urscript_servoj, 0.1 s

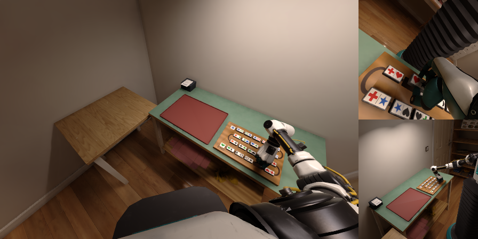R joints 2 54 71 76 -111 -144, 228 -538 56, 0 0 -100, -65 76 0, 13, tips 17 27 107, 17 66 108, 6 45 63, -10 43 56, -22 42 51. Torso joints 443. Base. Camera 67 -23 744, 65 -14 -75, -21 -98 0
servoj([0.0292, 0.9415, 1.2473, 1.3317, -1.9398, -2.5048])
rq_move(220)
set_thumb([0.017, 0.027, 0.107])
set_index([0.017, 0.066, 0.108])
set_middle([0.006, 0.045, 0.063])
set_ring([-0.010, 0.043, 0.056])
set_little([-0.022, 0.042, 0.051])
set_torso([0.443])
set_base([0.000, 0.000, 0.0000])

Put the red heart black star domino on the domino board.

servoj([0.0374, 0.9268, 1.2326, 1.3080, -1.9431, -2.5110])
rq_move(255)
set_thumb([0.017, 0.031, 0.105])
set_index([0.018, 0.059, 0.105])
set_middle([0.006, 0.044, 0.063])
set_ring([-0.010, 0.043, 0.055])
set_little([-0.021, 0.042, 0.051])
